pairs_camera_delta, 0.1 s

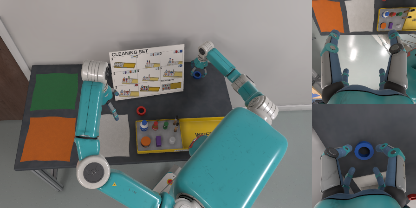R 262 -207 1646, -8 48 87, -77 53 -36, 73, tips 0 -44 123, 43 0 123, 0 43 123, -43 0 123. L -198 7 970, -8 48 87, 66 -63 41, 126, tips 0 73 123, 73 0 123, 0 -73 123, -73 0 123. Base. Camera 2167, 8 -48 -87

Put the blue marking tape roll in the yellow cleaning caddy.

R: position x=+1 y=+1 z=+1 grip=+1 thumb thumb_x=+0 thumb_y=+0 thumb_z=+0 index index_x=+0 index_y=+0 index_z=+0 middle middle_x=+0 middle_y=-1 middle_z=+0 ring ring_x=+0 ring_y=+0 ring_z=+0 | L: position x=+0 y=+0 z=+0
